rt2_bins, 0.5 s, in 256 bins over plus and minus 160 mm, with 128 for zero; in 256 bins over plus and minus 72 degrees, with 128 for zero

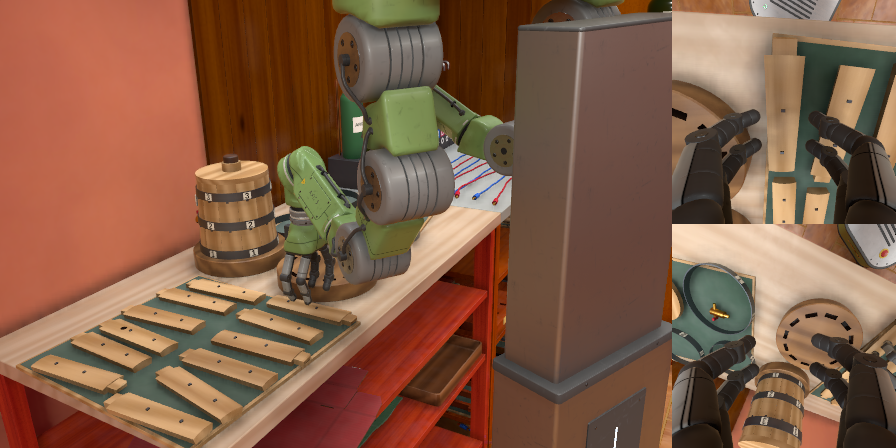R 534 -129 220, 28 5 -96, -70 70 -17, 60, tips 18 -38 147, 18 38 147, -18 38 147, -18 -38 147. L 441 123 64, 0 0 -100, -40 91 0, 52, tips 18 34 147, 18 -34 147, -18 -34 147, -18 34 147. Base. Camera -606 755 643, 78 -53 -34, -57 -82 -5

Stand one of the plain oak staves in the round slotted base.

0 128 128 128 128 128 128 133 128 128 128 128 128 128 128 128 128 128 128 128 128 127 99 128 128 128 149 128 128 128 128 128 128 128 128 128 128 128 128 128 128 128
